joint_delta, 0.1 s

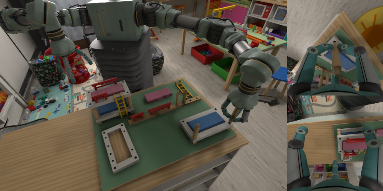R joints 103 23 -84 104 -117 121 131, 448 -63 267, 0 0 -100, 0 100 0, 142, tips 0 -82 147, 71 41 147, -71 41 147. L joints 72 70 -69 60 -132 109 -27, 461 635 98, 1 0 -100, 94 33 1, 13, tips 0 15 145, 12 -7 145, -12 -7 145. Torso joints 326. Base. Camera 900 417 611, -68 -25 -69, -25 96 -10

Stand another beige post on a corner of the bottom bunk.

L481505509509512478514488t500490495i487507492m513508492 B500500500
